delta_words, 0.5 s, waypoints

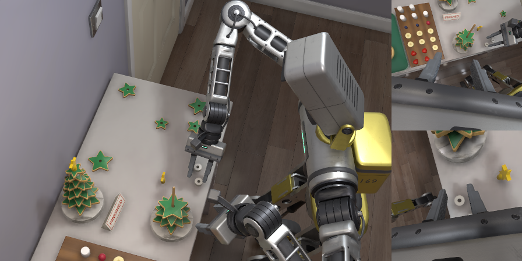R 96 1498 820, -19 82 -54, -94 0 34, 38. L 107 1206 548, -43 82 38, 66 0 75, 55. Base. Camera 1564, 5 84 55, 100 -6 0

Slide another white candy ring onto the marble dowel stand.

R right 6 down 19 away 8 tipaway 0 L right 0 B500500500
